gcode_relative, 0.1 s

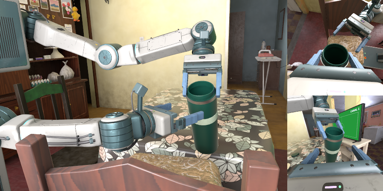R 786 92 273, 50 87 0, 87 -50 0, 110. L 825 163 311, 5 -57 -82, -100 -9 0, 84. Camera 927 -467 454, -41 89 -22, 91 41 -6

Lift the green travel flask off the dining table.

T2 G91 G1 X-0.9 Y-1.2 Z0.1 A0.0 B-0.2 C0.0 S73.8
